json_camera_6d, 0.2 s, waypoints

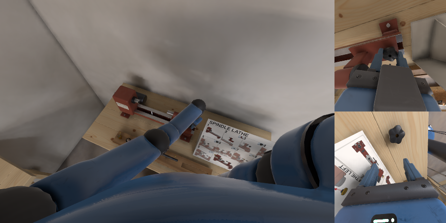R 458 385 794, -18 54 82, -57 62 -54, 70. L 148 82 906, -5 48 87, 67 67 -33, 40. Base. Camera 1718, 0 -50 -86
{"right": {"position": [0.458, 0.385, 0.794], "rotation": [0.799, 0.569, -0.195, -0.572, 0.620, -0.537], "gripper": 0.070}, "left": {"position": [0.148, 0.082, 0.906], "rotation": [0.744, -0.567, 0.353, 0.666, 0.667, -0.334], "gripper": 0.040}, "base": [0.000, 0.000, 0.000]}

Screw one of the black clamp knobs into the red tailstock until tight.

{"right": {"position": [0.458, 0.386, 0.793], "rotation": [0.801, 0.566, -0.196, -0.572, 0.623, -0.534], "gripper": 0.070}, "left": {"position": [0.148, 0.082, 0.906], "rotation": [0.966, -0.200, 0.163, 0.254, 0.850, -0.462], "gripper": 0.031}, "base": [0.000, 0.000, 0.000]}
